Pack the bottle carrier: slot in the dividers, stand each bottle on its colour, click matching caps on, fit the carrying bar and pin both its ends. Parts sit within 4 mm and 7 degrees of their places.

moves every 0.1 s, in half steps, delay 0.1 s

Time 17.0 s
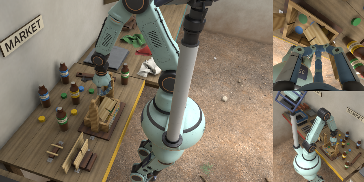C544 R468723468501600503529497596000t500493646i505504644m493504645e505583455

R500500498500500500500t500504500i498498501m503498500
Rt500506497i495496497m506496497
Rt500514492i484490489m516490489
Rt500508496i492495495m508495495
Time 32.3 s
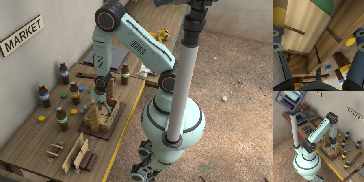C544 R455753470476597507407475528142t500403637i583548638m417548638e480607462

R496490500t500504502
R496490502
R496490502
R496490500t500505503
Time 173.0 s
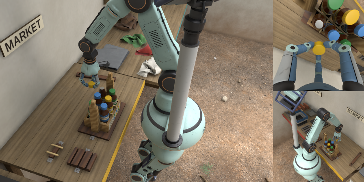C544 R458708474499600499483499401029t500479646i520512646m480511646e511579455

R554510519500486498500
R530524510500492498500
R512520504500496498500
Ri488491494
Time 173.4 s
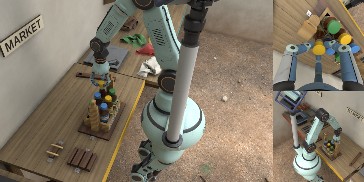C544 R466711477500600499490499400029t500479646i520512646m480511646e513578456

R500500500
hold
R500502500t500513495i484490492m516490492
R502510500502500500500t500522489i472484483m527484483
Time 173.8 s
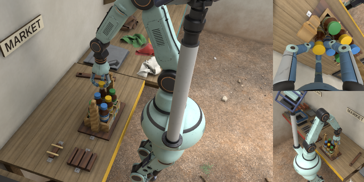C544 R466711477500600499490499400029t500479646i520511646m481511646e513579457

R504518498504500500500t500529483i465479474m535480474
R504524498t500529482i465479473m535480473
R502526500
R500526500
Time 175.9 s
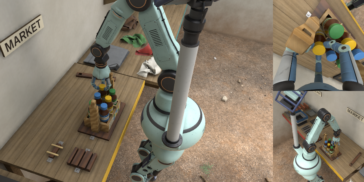C544 R466716476500600501490501400027t500480645i519511645m481511645e509581458

R500520500t500499500i500500501m500500501
R500514500t500498500i502501500m498501500
R500500500t500496500i503502500m497502500
R502478500t500493500i506503500m495503500
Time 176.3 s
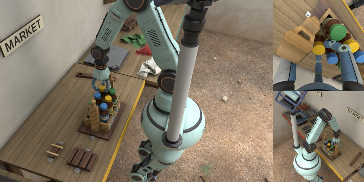C544 R466719476500600501490501400032t500477646i521513646m479512646e507582458

R498460502t500496500i503501500m497502500
R484452514t500486500i512507500m488507500
R470458528t500485500i513507500m487508500
R451480547t500486501
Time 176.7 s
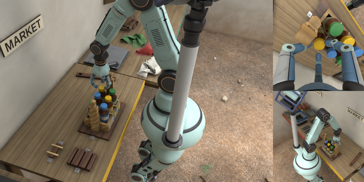C544 R464710479500600501491501400050t500467646i529516646m471516646e512579457

R439502565
R443522575498502500500
R457536578
R473548580m499500501
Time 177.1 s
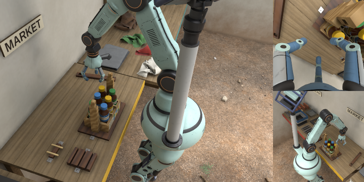C544 R454711491500600500490500401070t500457647i537521646m463522646e505584463

R481556584
R487560586
R491562584
R493562582
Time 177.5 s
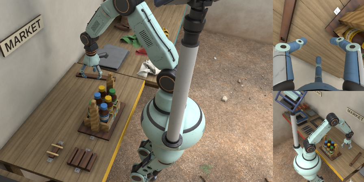C544 R449724512501600500490500401071t500457647i537521646m462522647e494599479

R495562584
R495564584
R495564582
R497564578
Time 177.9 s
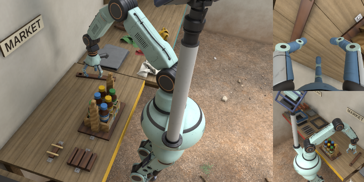C544 R448738530501600499490500401071t500457647i537521646m462522647e490614492

R497560570
R497550552
R498538532
R498520514
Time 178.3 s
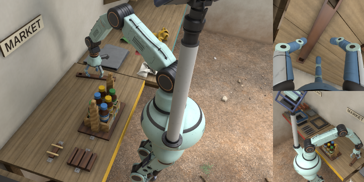C544 R447750544501600500490500401071t500457647i537521646m462522647e489627500

R500506504
hold
hold
R496514500
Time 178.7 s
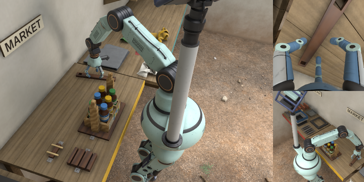C544 R447752545500600500490500401071t500457647i537521646m462522647e489628501

R492528502498500500500t500506500i495498501m506497500
R494534500t500512500i490495501m511494500
R498528500t500512500i490494501m511494500
R500516500t500511500i490494500m510494500
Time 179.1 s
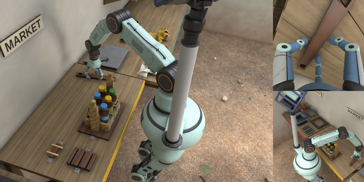C544 R446758545500600499490499401057t500464647i532519647m468518647e487633502

Rt500503499i496497498m504498498
Rt500508496i490494495m511493495
R502504500500500500500t500514494i484490492m518489492
Rt500515494i485490493
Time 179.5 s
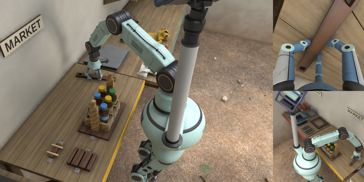C544 R446758545500600500490500401047t500468647i526516646m474516646e487633502

Rt500519494i488489495m512488495
Ri493489497m507488497
Rt500518494i495488497m505488496
Ri495487496m504487496
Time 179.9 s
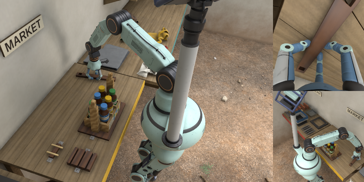C544 R446759545500600500490500401036t500468646i518515644m483515644e487633502

R500500498
R500484498500506500500i496486496m503486496
R498466494500512500500
R492446484500520500500i497486496m503486496
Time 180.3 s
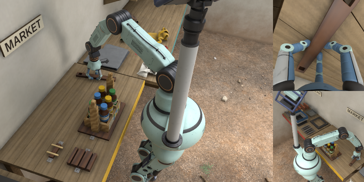C544 R446758545500600500488500401036t500468646i518514644m482514644e487632502

R488436472500530500500i489491494m511491494
R486432462500534498500
R486432456498536498500
R485434452498536498500i493491496m508489495
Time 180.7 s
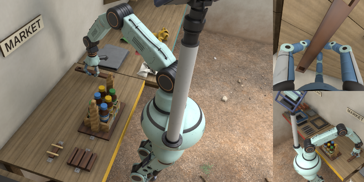C544 R444744539500600500468500405034t500468646i516514643m484514643e488621496

R483436452500536498500
R485436450500536498500
R489438448500536498500
R493438444500536500500
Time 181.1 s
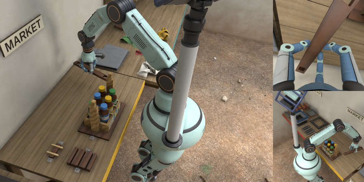C544 R440730529501600500443500418033t500468646i514514643m486514643e490610488

R499438444500536500500
R505438442500536498500
R509438440498536498500
R515438438498536498500
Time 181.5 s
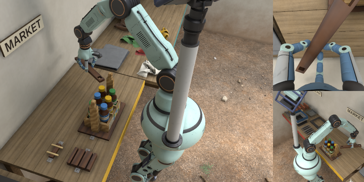C544 R440717516501600500423501436033t500468646i514514643m486514643e494599478

R521440436500536498500
R525440434500536498500
R531442432500536498500
R535446430500536498500
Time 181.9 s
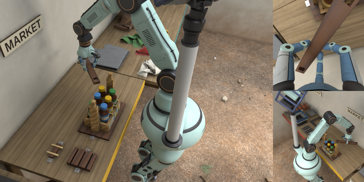C544 R444703501502600500408501460032t500468646i514514643m486514643e502587467

R535450428500536498500
R537458426500536498500
R541466422500536498500
R545476418500536498500
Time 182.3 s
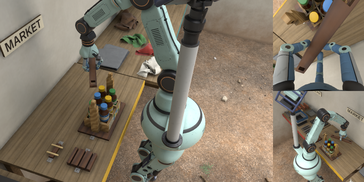C544 R452692485502600500401502487032t500468646i514514643m486514643e514578457

R547486416500536498500
R545498422500534498500
R539510434500532498500
R526522454498526498500
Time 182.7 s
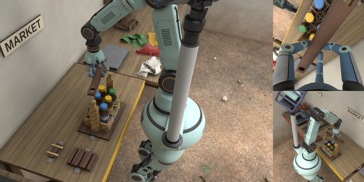C544 R463690466503600500402503517032t500468646i514514643m486514643e526572448

R512528474498518500500
R504518490498510500500
hold
hold
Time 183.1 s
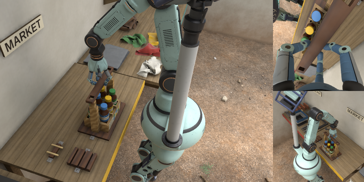C544 R465694461503600499404503529032t500468646i514514643m486514643e525573447

R506502502498498498500i493490495
R510506502496498496500
R508512502496500496500
R504516502
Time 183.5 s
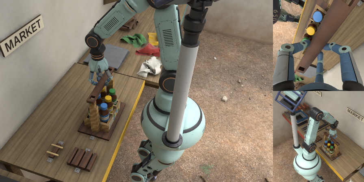C544 R467695461505600497404506528032t500468646i514514643m486514643e524573448

R502520500
R502522500
R500528500
R500532500
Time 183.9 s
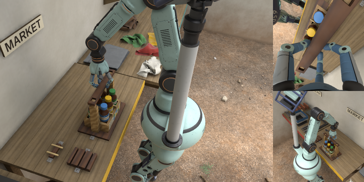C544 R467700461506600497404506529032t500468646i514514643m486514643e520574449

R500530500
R500524500
R502514500
R500504500
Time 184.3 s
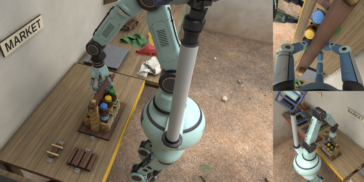C544 R467706461506600497404507529032t500468646i514514642m486514643e517576450

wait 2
Rt500515496i496494498m504494498
Rt500500502i509502505m491502505
Rt500476505i529513509m472510508
Rt500459503i544522507m452522506
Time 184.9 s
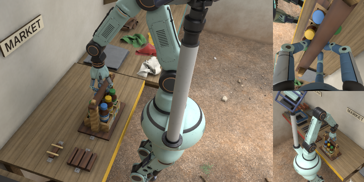C544 R467706461506600497404506529037t500467648i516516645m484516645e517576450

Rt500459499i545521502m455521502
Rt500471495i533516496m467517496
Rt500486496i519508495m482509495
Rt500495498
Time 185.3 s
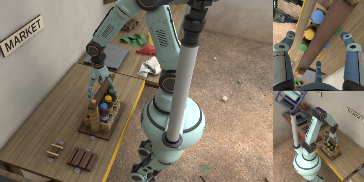C544 R467706461506600497404506529140t500420648i567539648m433539648e516576450

Rt500498499
Rt500498499i502501499
R500498500t500499500
R500482500t500499500
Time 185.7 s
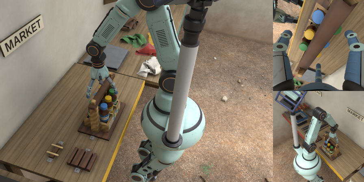C544 R467706461506600497404506529142t500418646i571541647m429541647e517576450

R500462500t500504500i497498500m503498500
R496456498500494500500t500512500i489494500m510494500
R490462494500488500500t500512500m510494500
R480470488500484500500t500510500i490494500m510495500
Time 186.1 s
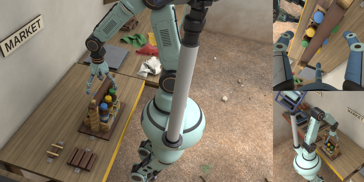C544 R466697460506600497403506524128t500428647i562536647m438536647e522574448

R468474482500482500500t500507500i491494500m509495500
R462482478500480500500t500506500i490494500m510495500
R458492474498478500500t500505500i490494500m509494500
R454500472498478502500t500506500i490495500m509494500
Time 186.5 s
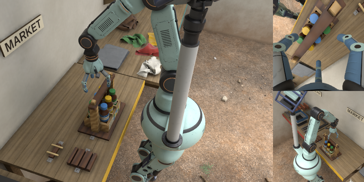C544 R459693456506600498401506509106t500436647i551529647m448530647e520575447

R454504472500478502500t500507500i490494500m510494500
R454506472500478502500t500508500i490494500m510495500
R452510469500478502500t500508500i490494496m510495498
R456516470500478502500t500509500i490494492m510494494
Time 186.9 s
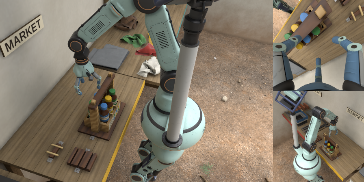C544 R448695449505600499400505492083t500445647i539523646m459524647e512578445

R460520470498478502500t500509500i489494488m510494490
R462522472498478502500t500508500i490494489m511494488
R466526470500478502500t500511493i490495493m510494491
R468530470500478502500t500512489i491495497m509495495
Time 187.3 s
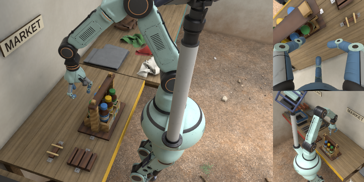C544 R441699444505600499403504477058t500454647i528516634m471517636e506581444

R470532470500476502500t500512487i494497499m508495498
R474534470500476502500t500512491i495497499m505497499
R474536468500478502500t500509496i496497500m505497500
R476538468500478502500t500507499
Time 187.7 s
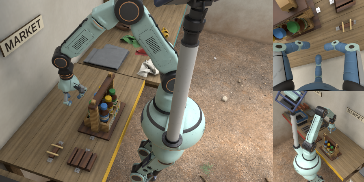C544 R433707436504600500409504459034t500471633i520511632m480512633e496587440

R476540470500478502500t500505499
R478540470500478500500t500505500
R478540468500478500500t500503499m501500499
R480542468500478502500t500505498i495498497m505497497
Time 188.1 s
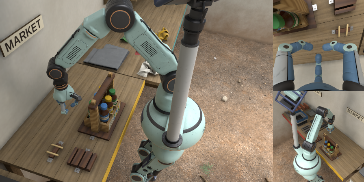C544 R429715430504600501416504445027t500477633i518510633m482510633e490592437

R480544468500478502500t500501499i498499499m502499499
R480544470500478500500t500504498i494497496m506496497
R480544470500478500500t500501501i502501501m498501501
R480544468498478502500
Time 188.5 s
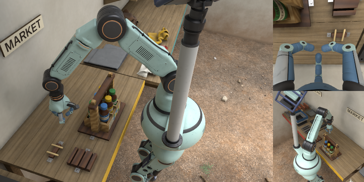C544 R424726422503600502428504430018t500481631i514508630m486508630e481602432

R482544468500476502500m496502502
R482544470500476502500
R482544470500478500500
R482544470500478500500
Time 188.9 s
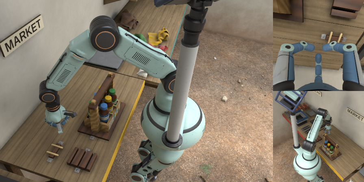C544 R420734416502600503440503420023t500480632i517510632m483510632e477608428

R482544470500478502500
R482546470500478502500
R482544472500478500500
R484540476500480500500
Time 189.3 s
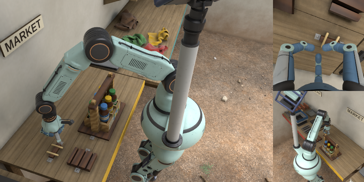C544 R415745409502600503456504410023t500480632i517510632m483510632e471619423

R488534482500484502500
R492526488500488502500
R496520492500492500500
R498512496500494500500
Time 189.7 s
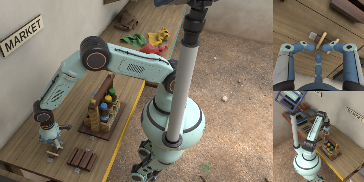C544 R413751406501600504465504406024t500480632i517510632m483510632e469624421

hold
hold
R498518500500502500500
R496536500
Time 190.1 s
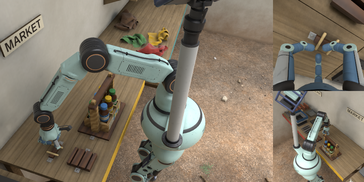C544 R413754405501600504466504406024t500480632i517510632m483510632e468627420

R496540500498502500500
R498530500
R500516500
Rt500504501i497499502m504498500
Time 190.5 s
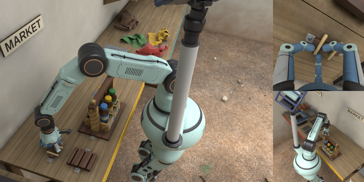C544 R412759405501600503466503406023t500481631i517509630m483510632e466631420

Ri498499502
Rm504498500
Rt500503501i498499502m504498500
Ri498499502m504498500
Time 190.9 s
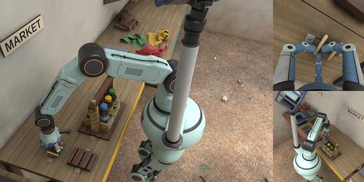C544 R413759405501600503466503406016t500485631i514508630m487508633e466631420

Ri502502502m504497500
Rt500502502m504497500
Rt500498501m504497499
Rt500497502m505496499
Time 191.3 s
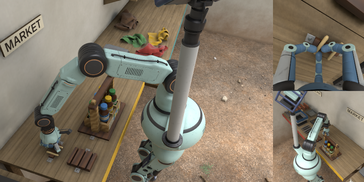C544 R413759405501600503466503406012t500487631i514508630m490507634e466631420

Rt500499501i501500502m502497498
Rt500502500i498499500m503496496
Rt500504499i495498499m505495494
Ri495497498m505494494
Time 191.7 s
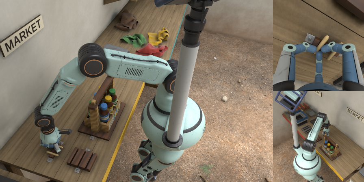C544 R413759405501600503466503406011t500486630i514508629m493507633e466632420

R500500502m504493496
R500490502i498497499
R502482504t500505498m502493497
R506474508
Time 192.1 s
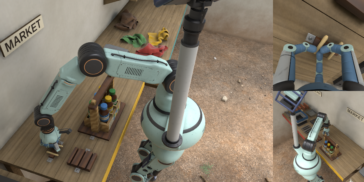C544 R413757406501600503466503406008t500486631i511507629m495507632e467630420

R512464524
R520456542m501492497
R527446560
R533440572500500500500
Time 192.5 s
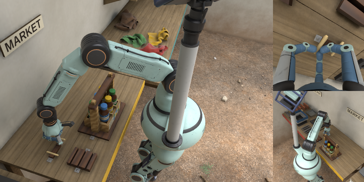C544 R417748414501600503466503406008t500486631i510507629m494507632e470619426

R535440578
R535442578
R535442578i500497499m500492497
R535442578500500500500
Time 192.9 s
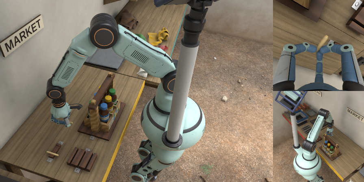C544 R425735432500600503466503406008t500486631i510507629m494507632e478605436

R535444578
R537444578
R537444578
R537446578502498500500
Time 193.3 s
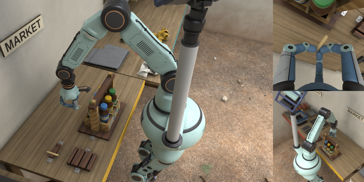C544 R432724447500600502466502406008t500486631i511507629m494506632e486596444

R539446578t500506496i501497499m499492497
R541446576500500500500
R541446576
R543448576500498500500
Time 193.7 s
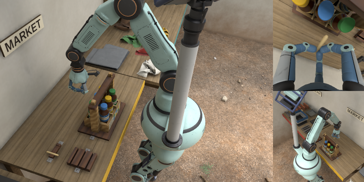C544 R442710466499600502466502406008t500486631i511507629m494506632e501584452

R551452575500498500500
R553456575500498502500
R553472573500498502500
R551488569i500496499m499492498
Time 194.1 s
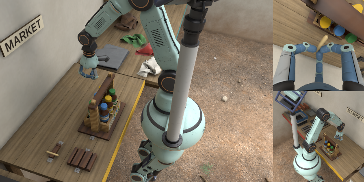C544 R454701483497600501468500405008t500486631i511507629m494506632e513578457

R537508548500500500500
R522522530500500502500
R510518514
hold
